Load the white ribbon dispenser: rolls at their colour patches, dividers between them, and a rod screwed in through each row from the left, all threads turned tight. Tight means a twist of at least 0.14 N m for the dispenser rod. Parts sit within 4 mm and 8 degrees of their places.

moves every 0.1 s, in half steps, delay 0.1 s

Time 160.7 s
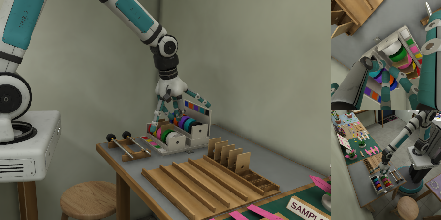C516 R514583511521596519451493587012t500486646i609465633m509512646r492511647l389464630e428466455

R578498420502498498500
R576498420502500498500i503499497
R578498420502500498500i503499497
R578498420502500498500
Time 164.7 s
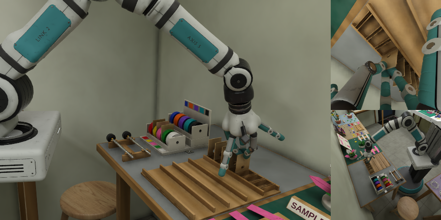C516 R560594467522595523449492586002t500491648i611464631m506507650r494506651l387463629e460481444

R498474498t500510494i494502505m494494492r508491492l506502505
R498458500t500509495i493502506l506502505
R494446500t500508496i493502506l506502505
R488428504t500507496i494502505l506502505
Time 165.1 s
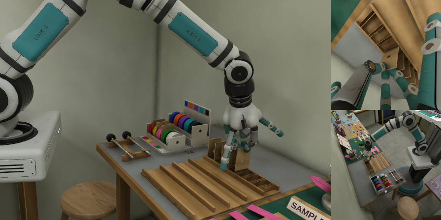C516 R560588467522595523449492586001t500492646i605466636m507507647r494506649l393465634e458480444

R476422511l506502505
R455442535l506502504
R435468557
R424486568
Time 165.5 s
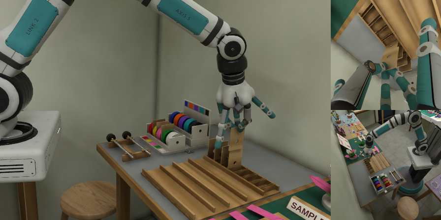C516 R553575472523595523449492586001t500492646i599468640m507507647r494506649l400468640e449473444

R422494572l504501502
R422500572l506502503
R422500572
R422498572l505502503
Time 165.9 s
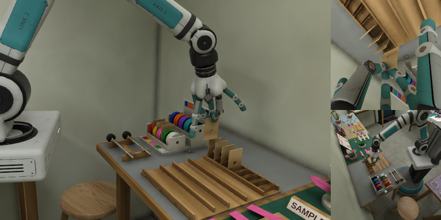C516 R536574488523595522449492586001t500492646i599468641m507507647r494506649l405469642e437468448

R420496572l505502502
R420498572
R424498570
R433502562
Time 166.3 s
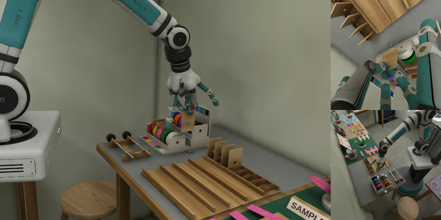C516 R519574504523595522449492586001t500492646i599468641m507507647r494506649l411471645e427465450

R445504553
R463508535
R480508522
R492506508
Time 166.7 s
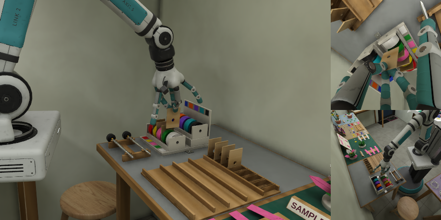C516 R509576514523595522449492586001t500492646i599468641m507507647r494506649l411472645e422464451

hold
hold
hold
hold
hold
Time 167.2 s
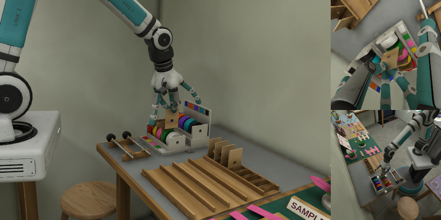C516 R509576515522595523449492586001t500492646i599468641m507507647r494506649l411472645e423464452

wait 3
R502512498498496504500
R506526500496494506500
R508536502494496510500
R508534504494498514500
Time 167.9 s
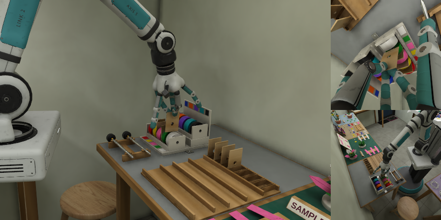C516 R509579515520596521447492585001t500492646i599468641m507507647r494506649l411472645e425465453

R506532504494500514500
R504530502496500510500
R500524500
R498516498
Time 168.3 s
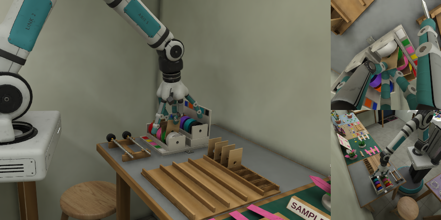C516 R511588516510598517448491585001t500492646i599468641m507507647r494506649l411472645e434468458

R500508498500500498500
R500504498502500494500
R496504496506500488500
R490504494508500484500
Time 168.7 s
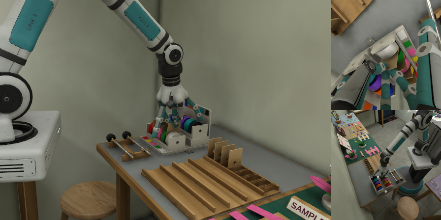C516 R511590516512598517447491585001t500492646i599468641m507507647r494506649l411472645e434469459

R488506492508500484500
R488510492508500486500
R490510494
R494506496
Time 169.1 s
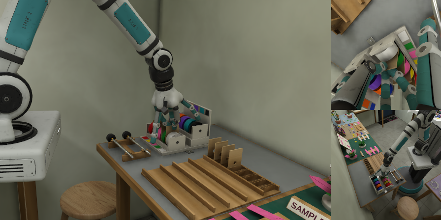C516 R509592515522595523446492584001t500492646i599468641m507507647r494506649l411471645e431467457

hold
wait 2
R498500498t500504498i501500500m497497498r504495497
Rt500499500m500499500r500499500
Rm500501500r500501499
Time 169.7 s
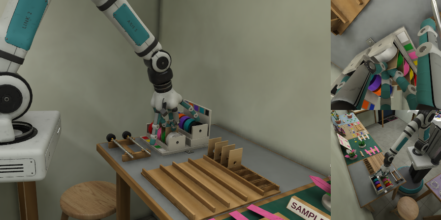C516 R509593515523594524446492584001t500492646i599468641m507507647r494506649l411471645e430467457

Rm500501500r499501499
Rt500500499i499500501m501501499
Rt500499499i500500501m501501499r499501499l498499499
R498496496t500495500i502499499m502504500r498504499l496499498
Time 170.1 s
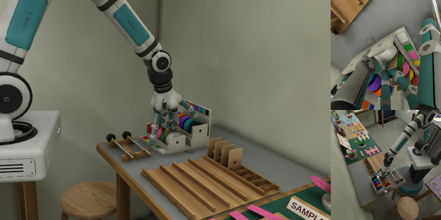C516 R509593515523594524446492584005t500490646i599468640m507508648r493508649l411472645e431467457

R498492496t500494500i507498494m501503500l486495493
R498486498t500496501i509497493r499504499l484495491
R500480498t500499500i507498494l487496492
R500470498i508497493r500501499l492497493
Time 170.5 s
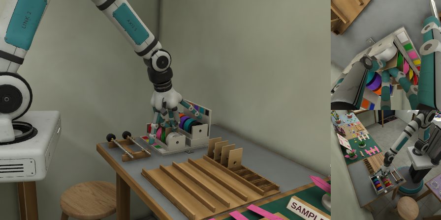C516 R509592515523594524446492584013t500485646i604466637m509511647r491511647l399467639e430467456

R502462496t500501500i506498495l493497494
R514462482l494498494
R531468465498500504500
R555480447496500510500
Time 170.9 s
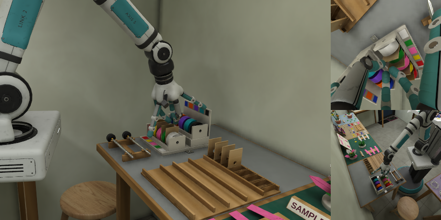C516 R509586514523594524446492584013t500486646i612464630m509511647r491512646l391464632e427465454

R573492436494500512500i501500499
R584498430492502514500l498499498
R584498430490502514500l495498496
R582498430490500514500i502499498
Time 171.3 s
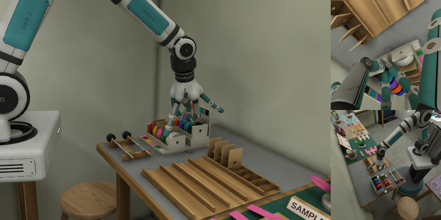C516 R525583501515597519447491585013t500486647i611464631m509511647r491512646l392465634e436468453

R582498430492500514500l496499496
R582504430494502512500
R578510432494502510500i501500499
R565516437
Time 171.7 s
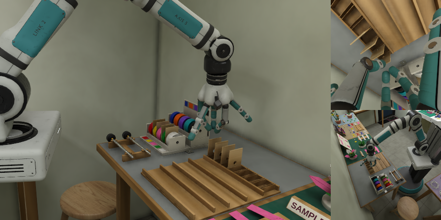C516 R543583486504599513449491585013t500486647i613463629m509511647r491512646l388464630e452477452

R553520445498500502500
R537516461
R523510477i502499498
hold
